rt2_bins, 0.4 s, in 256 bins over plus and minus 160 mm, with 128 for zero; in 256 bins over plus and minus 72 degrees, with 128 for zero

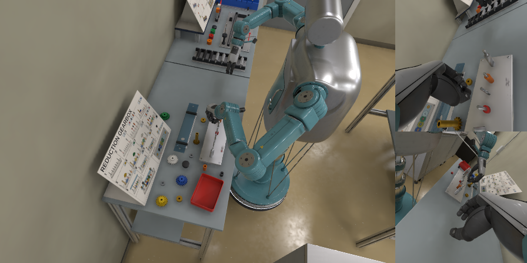R 351 -210 138, 0 0 -100, 18 98 0, 34, tips 15 22 124, 21 72 126, 4 71 125. L 386 128 95, 0 0 -100, -73 68 0, 9, tips 15 -32 124, 21 -59 125, 4 -54 125. Base. Camera 329 953 1180, 9 -56 -82, -97 -23 5

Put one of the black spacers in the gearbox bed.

0 128 128 128 128 128 128 164 128 128 128 128 128 128 128 128 128 108 118 133 128 128 148 255 128 128 128 128 129 128 128 128 128 128 128 128
